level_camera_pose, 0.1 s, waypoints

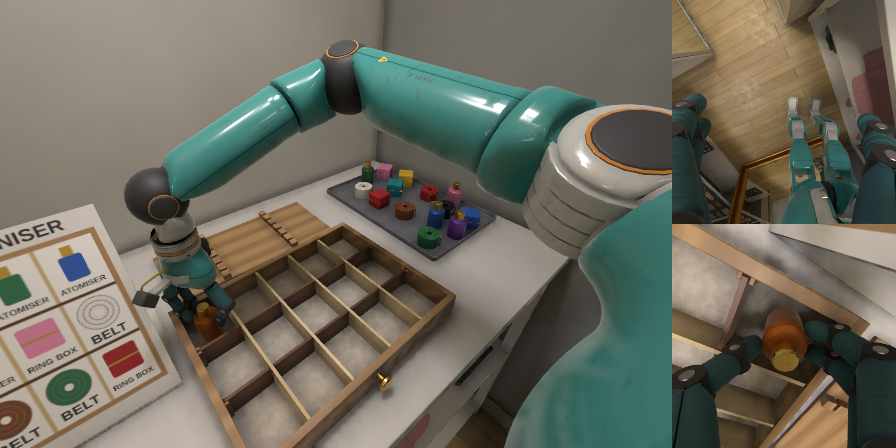R -231 425 333, -2 100 0, -94 -2 33, 35, tips 0 -27 145, 12 25 146, -12 25 147. L -142 264 -284, -1 100 0, -17 0 99, 126, tips 0 75 145, 12 -74 147, -12 -74 147. Base. Camera 1323, -1 58 81, 100 2 0
R442606333498600500406498533035t500500500i500500500m500500500 L464566179499600500483500599126t500500500i500500500m500500500 B500500500

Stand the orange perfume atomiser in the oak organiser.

R442606333498600501405497532040t500498500i500502500m500502500 L464566179500600500483500599126
